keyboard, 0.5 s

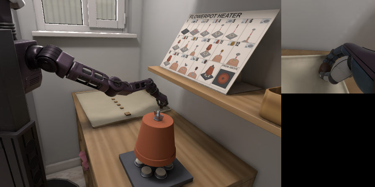R 168 501 1081, 6 95 30, 99 -1 -15, 20, tips 13 22 104, 20 54 105, 6 55 105, -8 34 50, -18 33 45. Base. Camera 1319, 2 37 93, 100 -5 0

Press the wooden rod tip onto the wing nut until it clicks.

> a23 r34 s68 x15 ring -1 1 -2 little 0 1 -1
